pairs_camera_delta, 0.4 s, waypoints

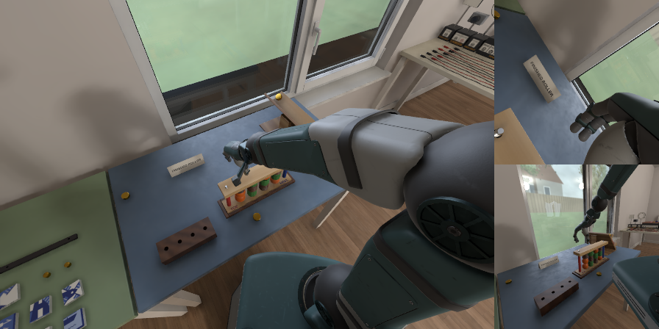R -29 0 687, 11 47 87, -66 -62 42, 63, tips 16 8 124, 24 86 125, 7 85 125. Base. Camera 1530, 0 -59 -81

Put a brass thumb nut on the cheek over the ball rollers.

position x=-152 y=+19 z=+12 rotation rx=-2.6 ry=-8.1 rz=-7.6 grip=+1 thumb thumb_x=+0 thumb_y=-1 thumb_z=+0 index index_x=+0 index_y=+0 index_z=+0 middle middle_x=+0 middle_y=+0 middle_z=+0 | base forward=+0 left=+0 turn_left=+0.0
